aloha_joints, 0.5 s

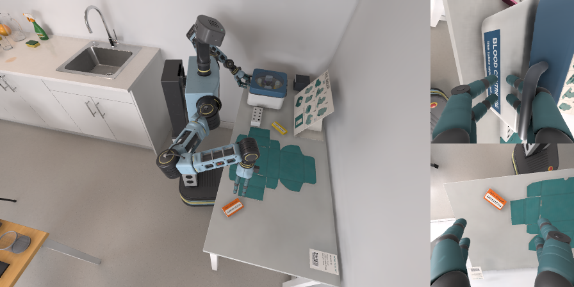R joints 99 128 -81 133 -83 106 115, 217 -472 272, 0 0 -100, 34 94 0, 112, tips 19 -66 131, 19 66 131, -19 66 131, -19 -66 131. L joints 65 115 -110 122 -68 4 -41, 358 441 94, 69 -18 -70, 68 -18 71, 13, tips 19 14 131, 19 -16 131, -19 -15 131, -19 15 131. Torso joints 716. Base. Camera 91 -909 1094, 1 61 -79, 100 -2 -1
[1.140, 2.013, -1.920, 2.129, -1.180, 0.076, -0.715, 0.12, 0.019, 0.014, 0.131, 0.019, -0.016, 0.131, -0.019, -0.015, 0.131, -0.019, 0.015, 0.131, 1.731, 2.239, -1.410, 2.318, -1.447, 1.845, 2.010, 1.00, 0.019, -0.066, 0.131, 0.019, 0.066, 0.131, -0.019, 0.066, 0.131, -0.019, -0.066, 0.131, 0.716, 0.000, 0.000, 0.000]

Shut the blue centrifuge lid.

[1.208, 1.982, -2.009, 2.092, -1.161, 0.067, -0.757, 0.00, 0.019, -0.026, 0.099, 0.019, 0.037, 0.080, -0.019, 0.036, 0.080, -0.019, -0.038, 0.076, 1.732, 2.234, -1.404, 2.321, -1.443, 1.850, 2.019, 1.00, 0.019, -0.066, 0.131, 0.019, 0.066, 0.131, -0.019, 0.066, 0.131, -0.019, -0.066, 0.131, 0.715, 0.000, 0.000, 0.000]
